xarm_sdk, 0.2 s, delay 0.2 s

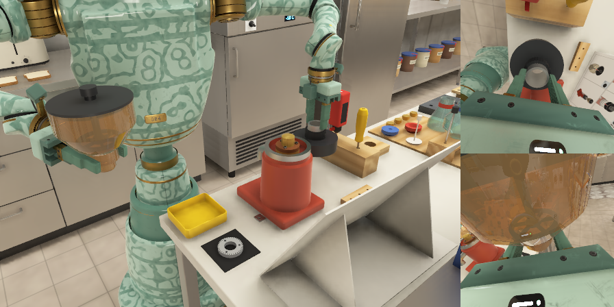R 517 -104 1080, 69 70 -18, 71 -70 1, 52. L 266 433 958, 2 0 -100, 97 25 2, 44. Base. Camera 1086 -38 1374, -85 22 -49, 27 96 -3
right.set_servo_cartesian([516.8, -103.9, 1079.9, 178.3, -79.6, 46.9])
right.set_gripper_position(399)
left.set_servo_cartesian([265.9, 432.6, 958.0, 179.1, 0.5, 104.6])
left.set_gripper_position(342)
base.move(0.0, 0.0, 0.0)

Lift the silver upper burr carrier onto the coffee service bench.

right.set_servo_cartesian([516.6, -104.3, 1080.3, 178.4, -79.6, 46.8])
right.set_gripper_position(320)
left.set_servo_cartesian([265.0, 433.2, 874.9, 179.0, 0.0, 67.9])
left.set_gripper_position(265)
